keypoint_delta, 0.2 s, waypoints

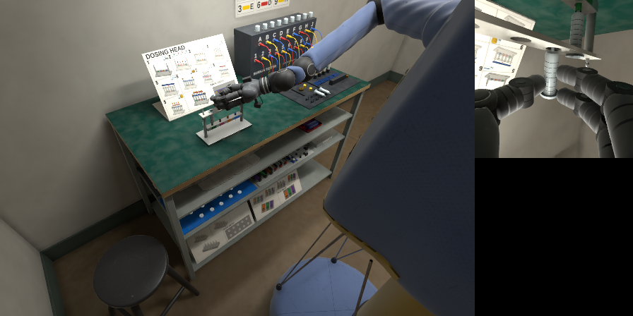R -81 505 872, -93 35 11, -11 2 -99, 12, tips 0 -21 176, 15 12 178, -15 15 178. Base. Camera 1474, 0 68 73, 100 1 0

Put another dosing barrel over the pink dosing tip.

R504508499498501488501500511t500509497i500495498m500493498 B500499500
